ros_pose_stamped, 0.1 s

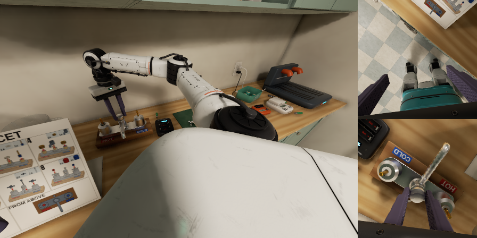R 527 -432 132, 0 -1 -100, 41 91 -1, 35. L 304 29 324, 0 0 -100, 0 -100 0, 128. Base. Head -71 39. Camera 97 -81 495, 25 -73 -63, -95 -32 0
right_pose: {position: {x: 0.5269, y: -0.4325, z: 0.1316}, orientation: {x: -0.210, y: -0.978, z: 0.003, w: 0.000}}
right_gripper: {position: 0.0350}
left_pose: {position: {x: 0.3038, y: 0.0287, z: 0.3243}, orientation: {x: 1.000, y: 0.001, z: 0.000, w: 0.001}}
left_gripper: {position: 0.1280}
base: {forward: 0.0000, left: 0.0000, turn_left: 0.000}
head: {pan: -1.246, tilt: 0.688}

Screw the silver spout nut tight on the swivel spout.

right_pose: {position: {x: 0.5269, y: -0.4327, z: 0.1317}, orientation: {x: -0.433, y: -0.902, z: 0.002, w: -0.001}}
right_gripper: {position: 0.0250}
base: {forward: 0.0001, left: 0.0000, turn_left: 0.000}
